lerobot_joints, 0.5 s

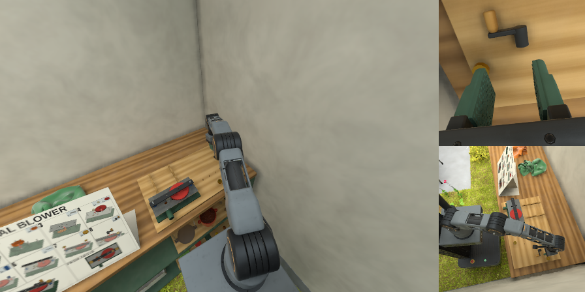R joints 18 63 49 -3 74 -24, 627 -198 99, -11 -1 -99, -12 99 0, 42. Torso joints 523. Base. Camera 13 125 737, 64 -37 -68, -50 -87 0
{"j1.pos": 18.5, "j2.pos": 62.6, "j3.pos": 49.5, "j4.pos": -2.7, "j5.pos": 73.7, "j6.pos": -24.4, "grip.pos": 44, "t1.pos": 522.5, "forward.pos": 0.0, "left.pos": 0.0, "turn_left.pos": 0.0}

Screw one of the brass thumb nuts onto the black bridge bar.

{"j1.pos": 22.6, "j2.pos": 75.0, "j3.pos": 31.5, "j4.pos": -0.5, "j5.pos": 73.1, "j6.pos": -44.0, "grip.pos": 44, "t1.pos": 522.6, "forward.pos": 0.0, "left.pos": 0.0, "turn_left.pos": 0.0}
